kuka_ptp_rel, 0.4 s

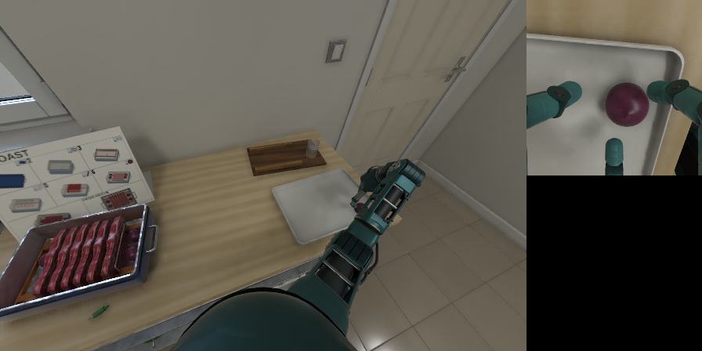R joints 45 49 68 26 -84 145, 532 -383 45, 3 -1 -100, -100 9 -3, 67, tips 0 -42 153, 36 21 153, -37 21 153. Torso joints 545. Base. Head 0 47. Camera 110 0 639, 68 0 -73, 0 -100 0

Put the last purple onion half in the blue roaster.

PTP_REL {A1 -0.12, A2 -1.28, A3 -2.26, A4 0.16, A5 3.25, A6 -1.45}
GRIP(67.8)
